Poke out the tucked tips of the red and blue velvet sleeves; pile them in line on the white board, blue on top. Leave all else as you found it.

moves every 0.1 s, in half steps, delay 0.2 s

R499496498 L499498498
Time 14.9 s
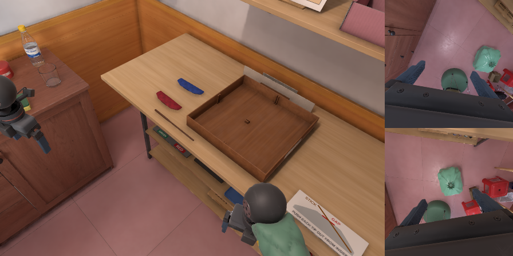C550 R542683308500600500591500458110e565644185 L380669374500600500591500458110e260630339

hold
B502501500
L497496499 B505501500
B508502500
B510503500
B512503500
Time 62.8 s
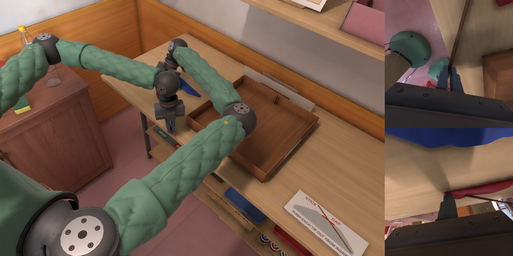C550 R467709482459582460570500428000e540653387 L485704420504599485597500524007e365647471

L500496490
L504496481
L506494469
L507494461
L509496457
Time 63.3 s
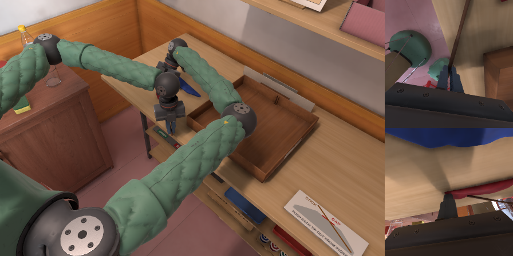C550 R467709482459582460570500428000e540653387 L486704416504599485597500524007e367647470

L509498460
L505500472
L501500487
L498500501
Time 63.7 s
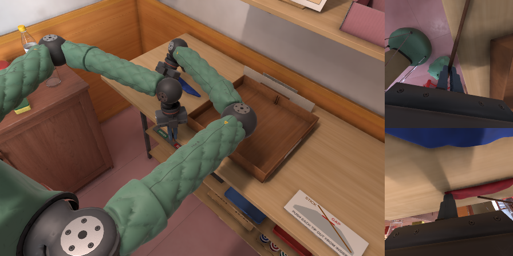C550 R467709482459582460570500428000e540653387 L488704409504599485597500524007e371647469

L496498508
L495498511
L496498508
hold
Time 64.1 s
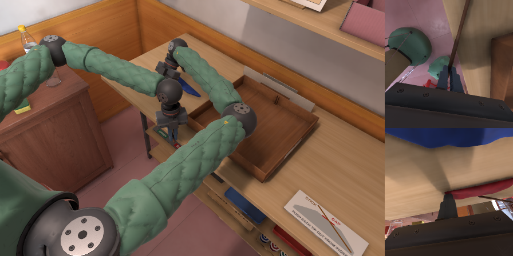C550 R467709482459582460570500428000e540653387 L488704410504599485597500524007e371648469

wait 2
L498496501
L496496505
L496498508
L495498511
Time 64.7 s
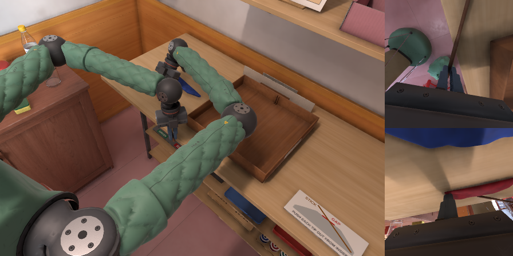C550 R467709482459582460570500428000e540653387 L487704411504599485597500524007e370648470

L496498512
L495496513
L495498513e496498501
L494498516e489502502
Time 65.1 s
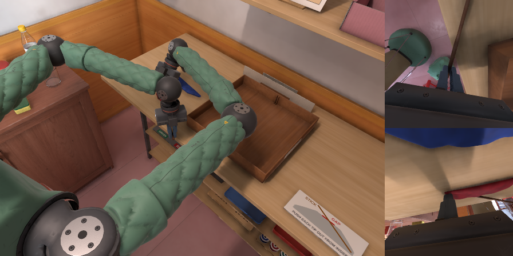C550 R467709482459582460570500428000e540653387 L487704414504599485597500524007e369648470

L492498517e491506501
L490496521
L492496517
L495498513
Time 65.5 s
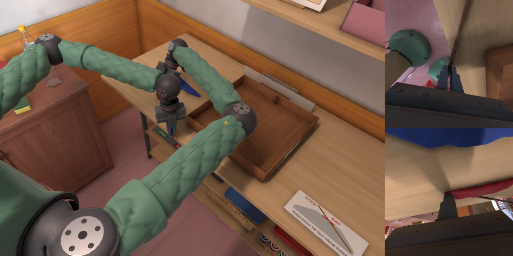C550 R467709482459582460570500428000e540653387 L486704417504599485597500524007e366647471

L496498505
hold
hold
hold
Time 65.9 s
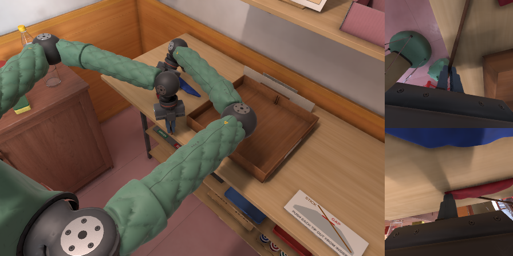C550 R467709482459582460570500428000e540653387 L485704420504599485597500524007e365647471

R502484496
R509472492
R526466477500498500500e514484488
R539472461e528490474
R548486453e536502463
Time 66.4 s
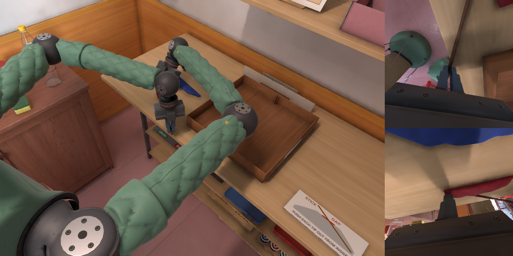C550 R469706481459582460570500428000e543650385 L485704420504599485597500524007e365647471

R545506449e534514462
R531524464 L497500499501502502500
R513530484 L492502503501506502500
R499526496 L482504510506514501500
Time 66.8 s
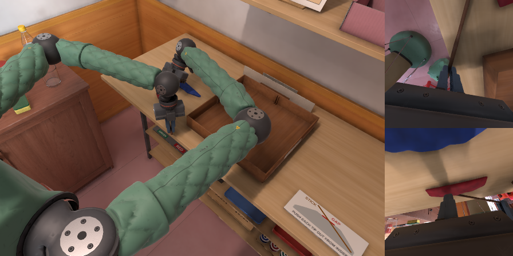C550 R478705471459582460570500429000e551650377 L485704420504599485597500524007e365646471

R498516497 L474508518507522500500
R496504498 L478508520508520502500
L486508519508512502500
L501506516506498501500
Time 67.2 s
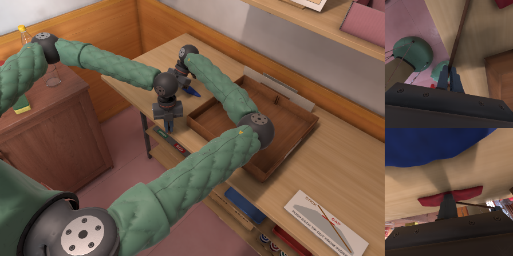C550 R479709471459582460570500429000e551652376 L482706422501599488599500513007e362646471

L514504517504488499500
L520502518503482501500
L520500522503480501500
L519498531502478499500
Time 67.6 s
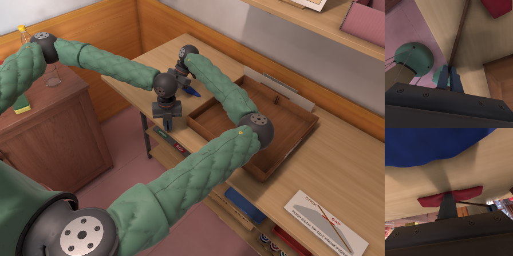C550 R480709471459582460570500429000e551652376 L483708426501600492599500516007e364646471

L518496536502476499500
L510496536499478498500
L505498533500482500500
L498498533502484499500e496504501
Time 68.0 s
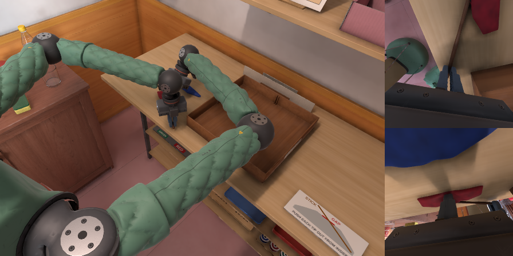C550 R479709471459582460570500429000e551652376 L487708433502600493595500532007e365646471

L493496529502488499500e491502501
R498504497 L490496528500490500500e491504501
L489496530500490500500e491504501
L491498526501490502500
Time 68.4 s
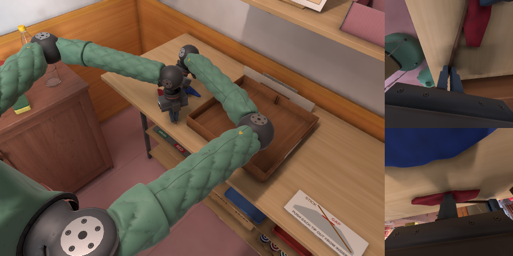C550 R479709471459582460570500429000e551652376 L487708439503600493592500540007e362646471

L492496520
L495498511
L495498506503496501500
hold
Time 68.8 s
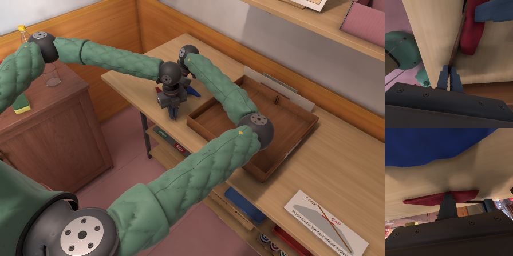C550 R479709471459582460570501429000e551652376 L486708443503600492590500544007e361646472

hold
hold
hold
L499496488501500502500
L502496472501504502500
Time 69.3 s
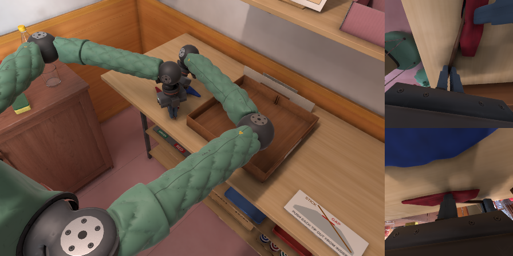C550 R479709471459582460570501429000e551652376 L486708444504600493590500544007e361646472

L507496449500512500500
L507496429500520500500
L499492413497528499500e530508494
L483490408496536498500e515506497
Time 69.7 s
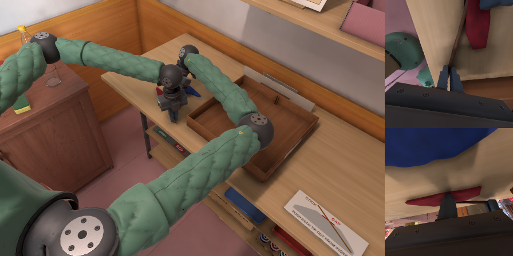C550 R479709471459582460570500429000e551652376 L488708435503600492593500537007e364646471

L455488420494542499500e491506501
L429490435496550501500
L409492466497556499500
L395496492498560501500
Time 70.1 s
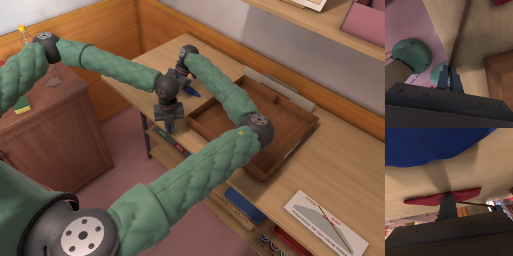C550 R480709471459582460570500429000e551653376 L482706420501599490599500513007e365646471

L388496514498562501500
L390498527498564501500e398498507
L393498542500564500500
L396498554501564502500
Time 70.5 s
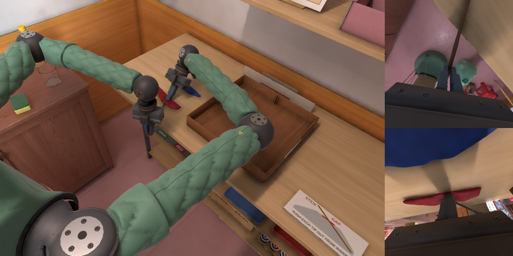C550 R479709471459582460570500429000e551653376 L458706419496599489594500465007e345646473

L406498565501564502500
L414498576501564502500
L425496585501566502500e413494490
L437496592500564500500e430492487
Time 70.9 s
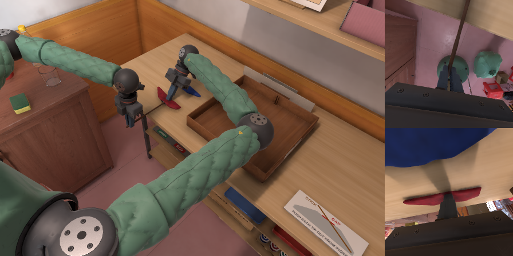C550 R479709471459582460570500429000e551653376 L438706433492599493568500427007e323644472

L450498600500564500500e443494488
L462498604501564502500e460496491
L475498609501566502500e479494495
L488496606503562501500e491496497
